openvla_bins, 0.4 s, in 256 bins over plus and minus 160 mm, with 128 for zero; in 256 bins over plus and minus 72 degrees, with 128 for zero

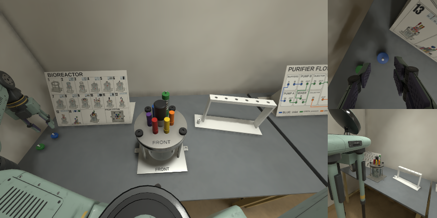R -583 84 592, 0 71 70, 82 -41 41, 44. Base. Head -21 45. Camera 1351, 0 -71 -70

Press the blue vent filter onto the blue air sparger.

126 133 133 128 127 127 93 128 128 128 128 128
